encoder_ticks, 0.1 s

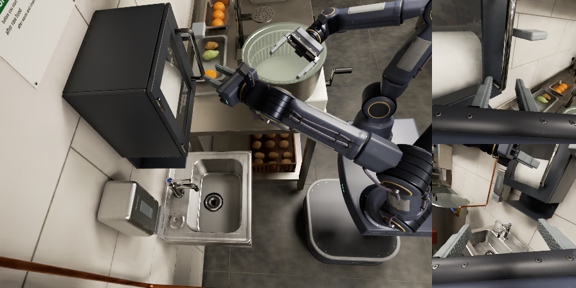R joints 15 -17 -10 117 71 66 52, 400 -225 1292, 68 73 -7, 70 -62 35, 110. L joints -40 27 -10 66 18 18 149, 614 -87 1415, 76 -63 -15, -64 -77 0, 38. Torso joints 538. Camera 471 484 2035, 17 -48 -86, -99 -6 -16
2215,1855,1934,3375,2859,2797,2639,110,1590,2354,1935,2801,2255,2258,3743,38,538

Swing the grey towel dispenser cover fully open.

2215,1855,1934,3375,2859,2798,2639,110,1597,2426,1936,2722,2264,2261,3747,38,538
